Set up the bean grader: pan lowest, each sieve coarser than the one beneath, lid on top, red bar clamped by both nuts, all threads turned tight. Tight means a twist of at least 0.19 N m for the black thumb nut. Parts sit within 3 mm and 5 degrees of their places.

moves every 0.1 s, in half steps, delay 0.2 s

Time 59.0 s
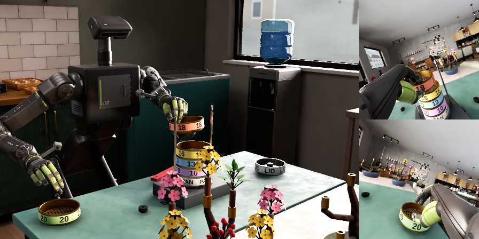C513 R406630568560566456519434427026t515526624i524567626m506567625r490540566l479540559e319609660 L494587628511567426448567553004t516463624i523442625m506447625r490458556l478458551e507623726

L530504465e523472495
L524504479e510488499
L514504489e501498499
L510500493
L506500497
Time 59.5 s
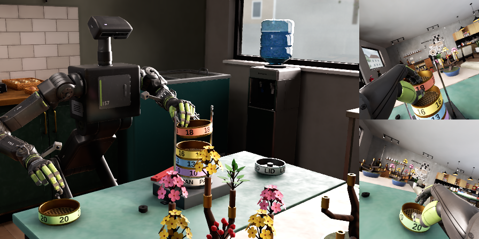C513 R406630568560566456519434427026t515526624i524567626m506567625r490540566l479540559e319609660 L500587613510567427449567555004t516463624i523442625m506447625r490458556l478458551e515613721

L503498500
hold
hold
hold
L499514501500500503500t500489497r500499499
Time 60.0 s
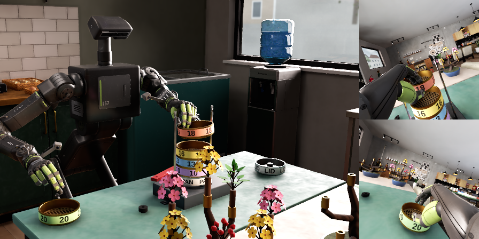C513 R406630568560566456519434427026t515526624i524567626m506567625r490540566l479540559e319610660 L501588612510567427449567554004t516463624i523442625m506447625r490458556l478458551e515613720

L496530501503500509500
L496536501504500510500
L497530503504500507500
L497520506504500504500
L497512506504500504500
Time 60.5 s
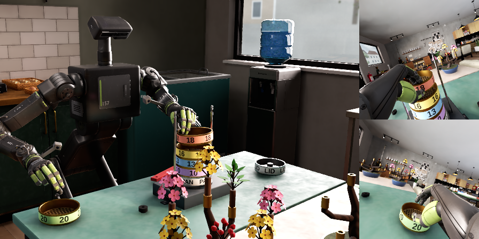C513 R406630568560566456519434427026t515526624i524567626m506567625r490540566l479540559e319610660 L500594612506569428446563556004t515463624i523442625m506447625r490457556l478458551e513615721

L499506504506500506500
L500504503507500507500
hold
hold
L500500503
